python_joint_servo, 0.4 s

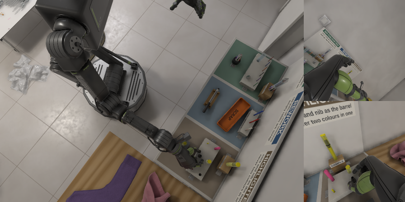R joints 24 21 17 74 12 -46 60, 631 -476 54, 67 31 -68, 42 -91 0, 15, tips 15 26 124, 15 67 126, 6 44 74, -9 40 66, -21 39 60. L joints 44 61 -60 119 39 14 114, 438 69 325, -11 -99 13, -98 9 -18, 96, tips 15 12 123, 21 -106 124, 4 -106 125, -13 -107 122, -28 -104 102. Torso joints 431. Base. Camera 421 -550 1061, -6 27 -96, 98 20 0
right.servo_j([0.420, 0.361, 0.290, 1.291, 0.215, -0.796, 1.044])
right.gripper.move(0.015)
right.move_thumb(0.015, 0.026, 0.124)
right.move_index(0.015, 0.067, 0.126)
right.move_middle(0.006, 0.044, 0.074)
right.move_ring(-0.009, 0.040, 0.066)
right.move_little(-0.021, 0.039, 0.060)
left.servo_j([0.772, 1.067, -1.047, 2.083, 0.681, 0.242, 1.996])
left.gripper.move(0.096)
left.move_thumb(0.015, 0.012, 0.123)
left.move_index(0.021, -0.106, 0.124)
left.move_middle(0.004, -0.106, 0.125)
left.move_ring(-0.013, -0.107, 0.122)
left.move_little(-0.028, -0.104, 0.102)
torso.move(0.431)
base.move(0.000, 0.000, 0.000)

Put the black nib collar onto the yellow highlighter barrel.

right.servo_j([0.414, 0.354, 0.289, 1.265, 0.212, -0.762, 1.040])
right.gripper.move(0.005)
right.move_thumb(0.015, 0.031, 0.124)
right.move_index(0.016, 0.057, 0.126)
right.move_ring(-0.009, 0.041, 0.066)
